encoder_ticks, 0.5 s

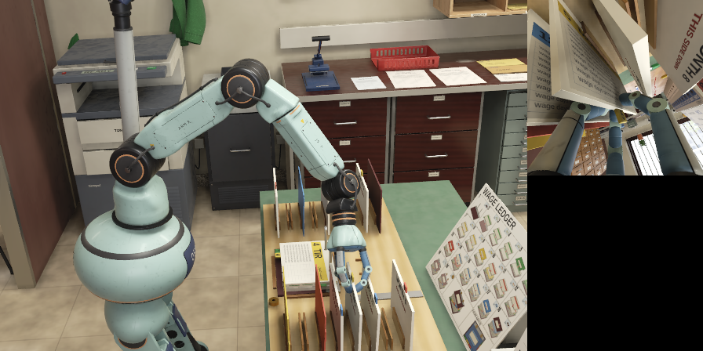R joints 15 46 96 -63 43 97, 513 -299 149, 0 -64 -77, 49 -67 56, 1, tips 0 -4 145, 12 8 145, -6 4 142. Torso joints 321. Base. Camera 309 -1528 1058, 1 90 -44, 100 -4 -5
2216,2566,3139,1332,2538,3154,1,0,-4,145,12,8,145,-6,4,142,321,0,0,2048

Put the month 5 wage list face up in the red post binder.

2216,2536,3145,1355,2551,3123,0,0,10,135,-8,-5,132,7,-3,133,321,0,0,2048
